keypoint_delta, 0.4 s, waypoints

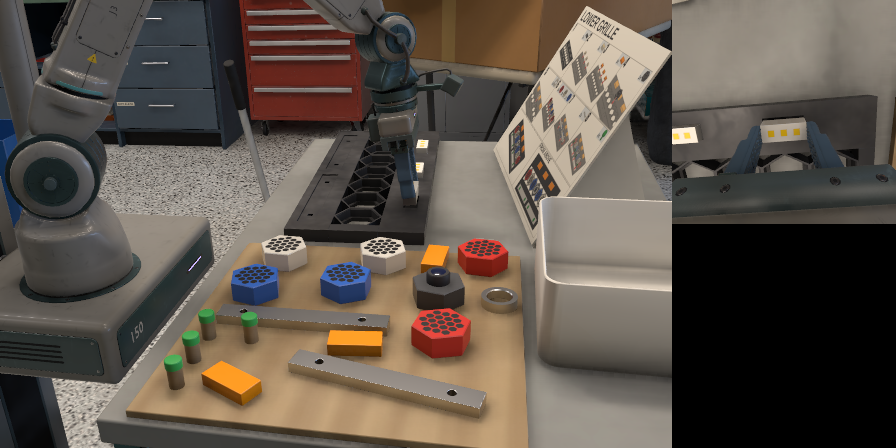R 94 396 1032, 14 99 -3, -17 0 -99, 49. Camera 1276, -2 41 91, 100 5 0

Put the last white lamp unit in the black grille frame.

R500517501499500489502500509
